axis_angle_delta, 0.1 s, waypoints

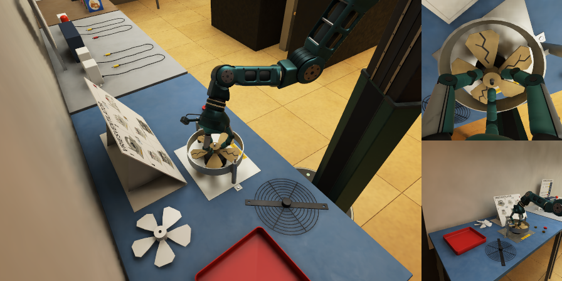R 525 138 88, 0 0 -100, -51 -86 0, 41, tips 0 -29 152, 25 15 152, -25 14 152. Base. Camera 546 717 717, -1 -69 -72, -100 5 -4

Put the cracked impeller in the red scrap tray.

position: 0.0 0.0 -0.4; rotation: 0.34 -0.94 0.01 0.3; gripper: 3.0; thumb: 0.0 0.6 0.0; index: -0.5 -0.3 0.0; middle: 0.5 -0.3 0.0
base: 0.1 0.0 0.0
